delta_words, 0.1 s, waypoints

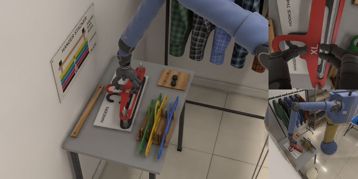R -94 1636 1635, 1 100 0, 97 -1 -24, 35, tips 0 -30 159, 15 28 160, -15 28 160. Base. Camera 2504, -2 71 71, 100 3 0

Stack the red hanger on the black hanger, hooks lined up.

R down 58 tipaway 0 close 14t500504498i500496499m500495498 B500500500
